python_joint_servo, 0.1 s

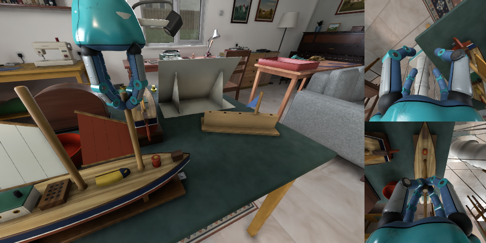R joints 84 34 -70 107 90 -91 -41, 381 -56 248, -1 1 -100, -64 77 2, 4, tips 0 -9 122, 9 0 122, 0 9 122, -8 0 123. L joints 56 82 -72 132 -103 73 69, 321 330 146, 0 0 -100, 100 8 0, 53, tips 0 33 123, 33 0 123, 0 -34 123, -33 0 123. Torso joints 482. Base. Head -28 32. Camera 155 -42 337, 75 -40 -53, -47 -88 0
right.servo_j([1.467, 0.597, -1.215, 1.870, 1.570, -1.597, -0.711])
right.gripper.move(0.004)
right.move_thumb(0.000, -0.009, 0.122)
right.move_index(0.009, 0.000, 0.122)
right.move_middle(0.000, 0.009, 0.122)
right.move_ring(-0.008, 0.000, 0.123)
left.servo_j([0.975, 1.440, -1.264, 2.306, -1.796, 1.273, 1.197])
left.gripper.move(0.053)
left.move_thumb(0.000, 0.033, 0.123)
left.move_index(0.033, 0.000, 0.123)
left.move_middle(0.000, -0.034, 0.123)
left.move_ring(-0.033, 0.000, 0.123)
torso.move(0.482)
base.move(0.000, 0.000, 0.000)
head.move(-0.487, 0.558)

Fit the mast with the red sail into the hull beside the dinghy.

right.servo_j([1.457, 0.594, -1.224, 1.872, 1.557, -1.589, -0.710])
right.gripper.move(0.000)
right.move_thumb(0.000, 0.018, 0.099)
right.move_index(-0.030, 0.001, 0.081)
right.move_middle(0.000, -0.031, 0.080)
right.move_ring(0.031, 0.001, 0.081)
left.move_middle(0.000, -0.034, 0.124)
